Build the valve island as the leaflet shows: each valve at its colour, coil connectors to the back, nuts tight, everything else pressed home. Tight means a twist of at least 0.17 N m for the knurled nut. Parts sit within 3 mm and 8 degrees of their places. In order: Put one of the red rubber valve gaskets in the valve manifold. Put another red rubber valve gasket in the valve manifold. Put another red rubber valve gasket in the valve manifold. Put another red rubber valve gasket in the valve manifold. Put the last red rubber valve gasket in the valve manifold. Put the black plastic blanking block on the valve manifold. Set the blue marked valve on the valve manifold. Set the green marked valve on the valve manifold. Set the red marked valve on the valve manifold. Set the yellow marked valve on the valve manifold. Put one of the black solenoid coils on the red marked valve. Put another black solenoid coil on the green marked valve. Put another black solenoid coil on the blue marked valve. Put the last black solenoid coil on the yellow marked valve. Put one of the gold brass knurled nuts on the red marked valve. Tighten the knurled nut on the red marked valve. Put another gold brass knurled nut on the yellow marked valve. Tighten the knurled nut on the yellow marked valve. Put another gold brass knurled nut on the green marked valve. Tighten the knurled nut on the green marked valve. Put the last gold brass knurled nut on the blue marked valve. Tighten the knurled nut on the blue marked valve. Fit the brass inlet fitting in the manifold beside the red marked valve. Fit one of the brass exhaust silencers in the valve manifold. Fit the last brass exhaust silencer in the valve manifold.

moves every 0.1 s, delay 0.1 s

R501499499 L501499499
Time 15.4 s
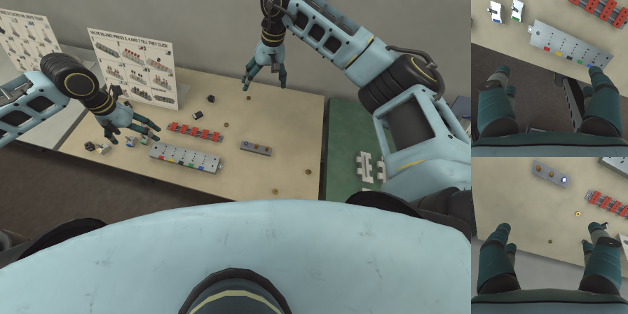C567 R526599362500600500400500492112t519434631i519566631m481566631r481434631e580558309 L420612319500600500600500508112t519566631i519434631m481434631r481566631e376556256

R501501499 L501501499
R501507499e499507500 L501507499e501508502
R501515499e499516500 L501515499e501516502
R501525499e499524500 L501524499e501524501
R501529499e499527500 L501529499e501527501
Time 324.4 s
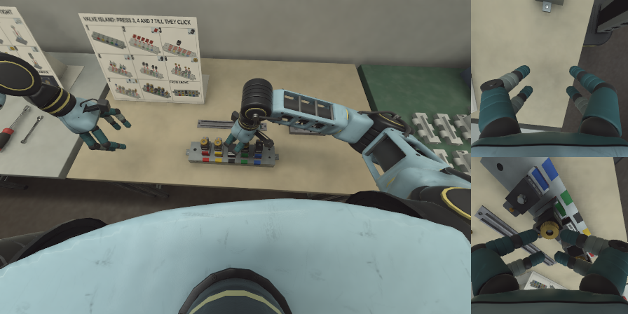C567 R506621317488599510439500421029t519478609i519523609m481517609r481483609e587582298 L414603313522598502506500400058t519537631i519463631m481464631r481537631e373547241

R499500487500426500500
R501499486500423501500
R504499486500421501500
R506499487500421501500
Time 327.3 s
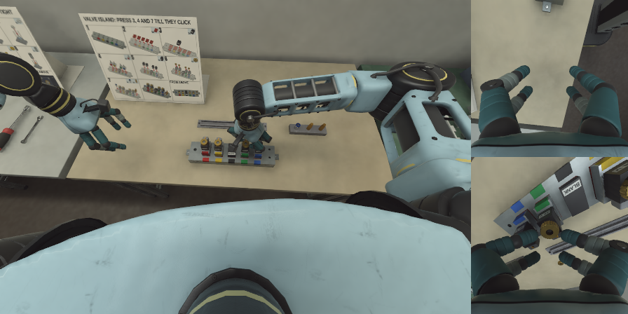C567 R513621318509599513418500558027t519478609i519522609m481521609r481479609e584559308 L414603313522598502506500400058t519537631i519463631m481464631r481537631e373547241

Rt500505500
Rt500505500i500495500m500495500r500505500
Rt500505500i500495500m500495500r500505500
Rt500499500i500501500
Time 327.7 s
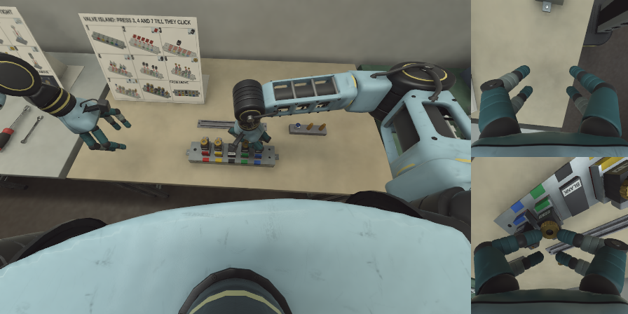C567 R513621318509599513418500558016t519484609i519516609m481515609r481484609e584559308 L414603313522598502506500400058t519537631i519463631m481464631r481537631e373547241

Ri500501500m500495501r500505501
Rm500495501r500505501
Rm500495500r500505500
Rm500495500r500505500
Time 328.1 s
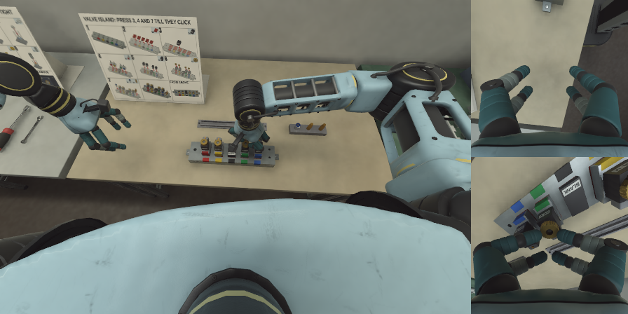C567 R513621318509599513418500558018t519483609i519517609m481510609r481490609e585559308 L414603313522598501506500400058t519537631i519463631m481464631r481537631e373547241

Rm500495500r500505500
Rt500502499i500497498m500499498r500501498
Ri500496498m500498497r500502497
Rm500499497r500501497
R501501499t500502500m500498499r500502499
hold
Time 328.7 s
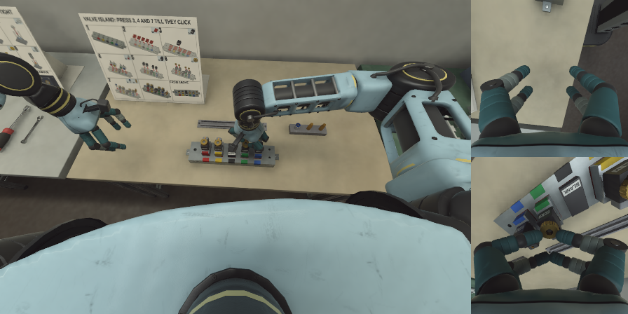C567 R513621318509599513418500558015t519485608i519515608m481507608r481493608e584559308 L414603313522598502506500400058t519537631i519463631m481464631r481537631e373547241

hold
Rt500502499i500497499m500498499r500502499
Ri500496499m500497498r500503498
hold
Rt500503499i500495498m500496497r500504497
R501502499500501500500t500504498i500494497
R502502499500507500500m500496497r500504497
R503502498500516500500t500503498
R505502496500531500500i500495498
R507502494500545500500
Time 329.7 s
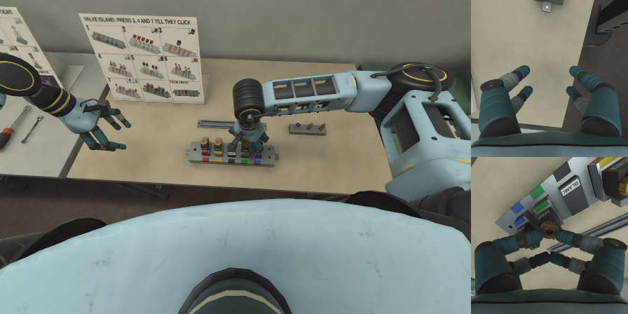C567 R514621318510599512422500562014t519485608i519515608m481506608r481494608e584560308 L414603313522598502506500400058t519537631i519463631m481464631r481537631e373547241

R507501491500557500500t500503499
R506501489500563499500
R505501488500567499500m500497498r500503498
R503502487500568499500
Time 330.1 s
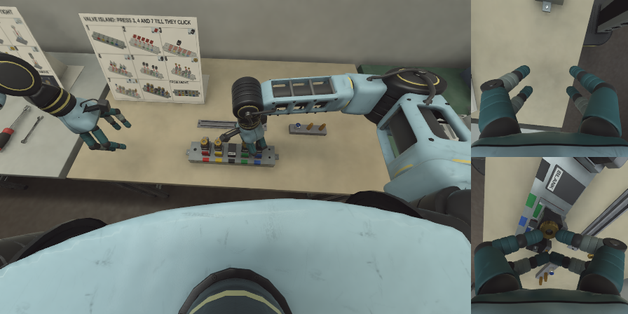C567 R515621316514599505464500593014t519485608i519515608m481506608r481494608e584562308 L414603313522598502506500400058t519537631i519463631m481464631r481537631e373547241

R500502487500568499500
R498502487500568500500
R496502488500568500500
R494502489500568500500
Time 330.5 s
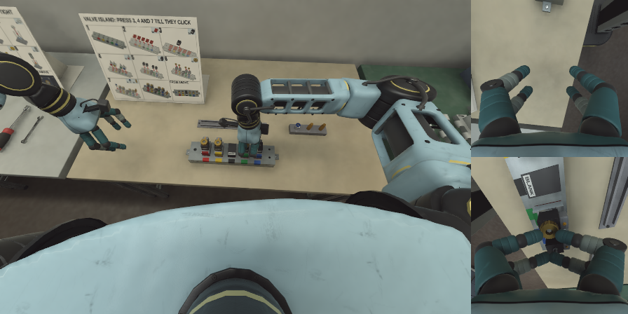C567 R515621311514599493544500590014t519485608i519515608m481506608r481494608e584567306 L414603313522598502506500400058t519537631i519463631m481464631r481537631e373547241

R492502491500568499500
R491502493499568499500
R490502495499568500500
R489502497499568500500
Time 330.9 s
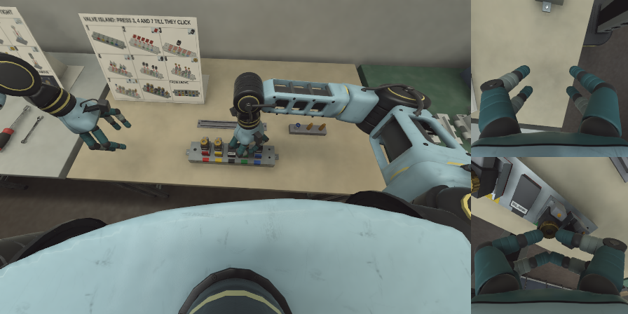C567 R513621309507599486589500546014t519485608i519515608m481506608r481494608e584570305 L414603313522598502506500400058t519537631i519463631m481464631r481537631e373547241

R489502499500568500500
R489502501500568500500
R489502503500568500500
R490502505500568501500
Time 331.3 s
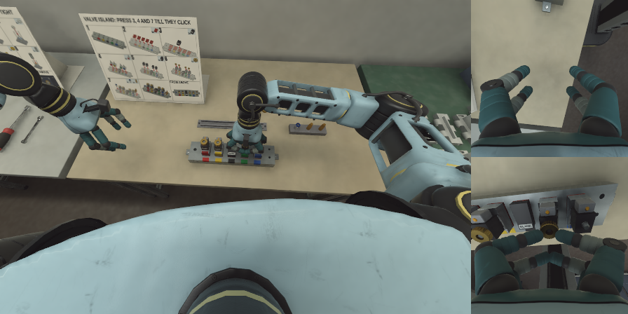C567 R508621309495599486594500466014t519485608i519515608m481506608r481494608e586574303 L414603313522598502506500400058t519537631i519463631m481464631r481537631e373547241

R492502507499568501500
R493502509499568501500
R495502510500569501500
R497502511500569501500
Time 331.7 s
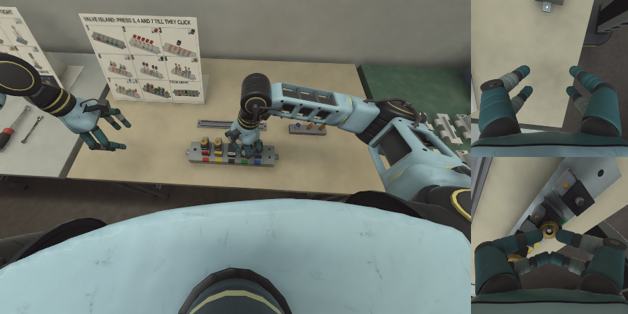C567 R506621311487599491556500417014t519485608i519515608m481506608r481494608e587576301 L414603313522598502506500400058t519537631i519463631m481464631r481537631e373547241

R499502512500568501500
R501502512500568501500
R504502511500566501500
R505502510501562501500
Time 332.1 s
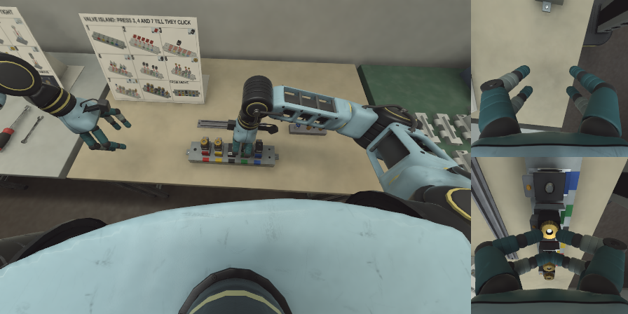C567 R505621315485599502486500401014t519485608i519515608m481506608r481494608e588579300 L414603313522598502506500400058t519537631i519463631m481464631r481537631e373547241

R505502507500550501500
R505502505501536501500
R504502502500521500500
hold
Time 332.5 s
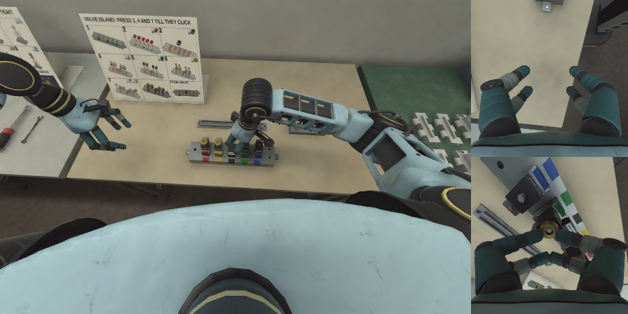C567 R506621318488599510434500425014t519485608i519515608m481506608r481494608e586582298 L414603313522598502506500400058t519537631i519463631m481464631r481537631e373547241

hold
hold
R501502500501501501500
hold
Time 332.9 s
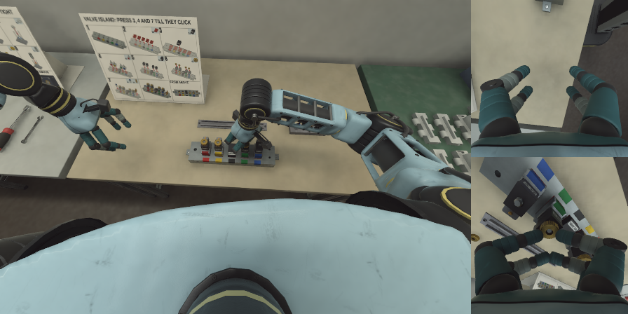C567 R507621318490599511427500431014t519485608i519515608m481506608r481494608e586583298 L414603313522598502506500400058t519537631i519463631m481464631r481537631e373547241

hold
R501501500t500502499i500496498
Rt500501500i500499500m500499500r500501500
R501500500t500499500i500501500m500501500r500499500
R501500499500498500500t500497500i500503500m500503500r500497500
R500499498500491500500t500494500i500506500m500505499r500495499
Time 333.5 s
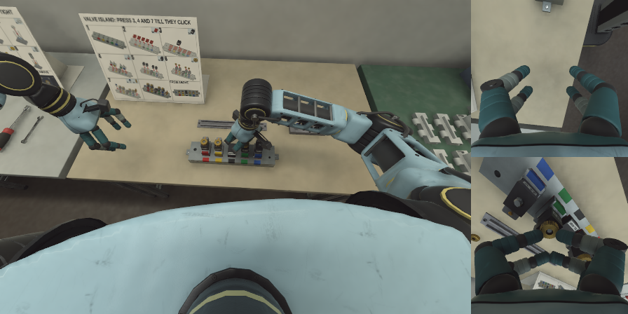C567 R507621318489599512427500432015t519485608i519516608m481507608r481493608e586583298 L414603313522598502506500400058t519537631i519463631m481464631r481537631e373547241

R499499497500481500500t500491501i500510501m500513500r500487500
R497498494500462500500t500496501i500506501m500513501r500488501
R496499491500445500500i500501501r500490501
R497499488500431501500
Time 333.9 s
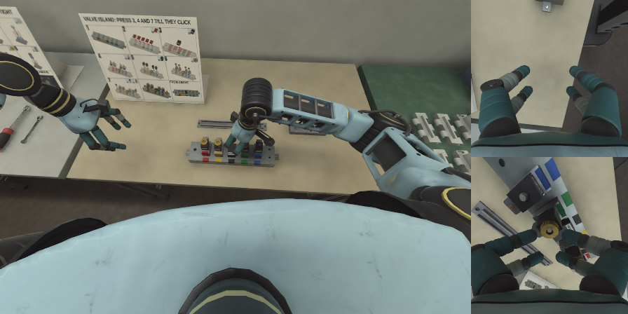C567 R505621316486599507453500412030t519478609i519523609m481520609r481481609e587581299 L414603313522598502506500400058t519537631i519463631m481464631r481537631e373547241

R499500486500423501500t500501500
R502499485500420501500
R504499485500418501500
R508499487500418500500
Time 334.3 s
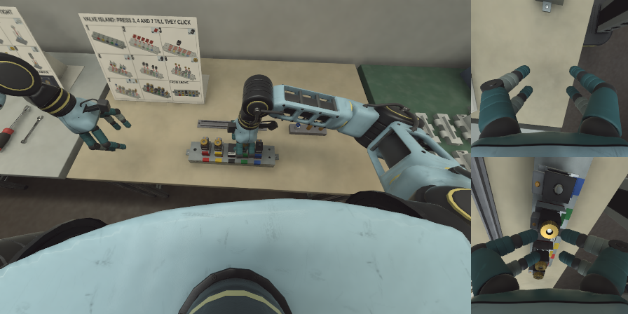C567 R505621312485599496524500403027t519478609i519522609m481521609r481478609e588578300 L414603313522598502506500400058t519537631i519463631m481464631r481537631e373547241

R510499489500418500500
R512500492500420500500
R512500494500425500500
R511500497500439500500
